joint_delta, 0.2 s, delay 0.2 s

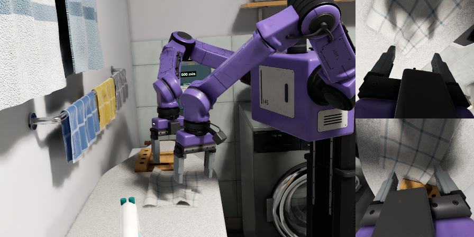R joints 116 19 61 96 -46 -79 -8, 492 -28 208, 5 4 -100, 99 13 6, 80. L joints 143 23 27 111 -31 -52 -26, 487 157 210, 9 -9 -99, -99 -14 -7, 80. Torso joints 734. Base. Camera 852 1120 612, -32 -92 -23, -94 34 -7

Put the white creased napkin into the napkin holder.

R438482551385558415293500 L516462496501576502634500 B500500500
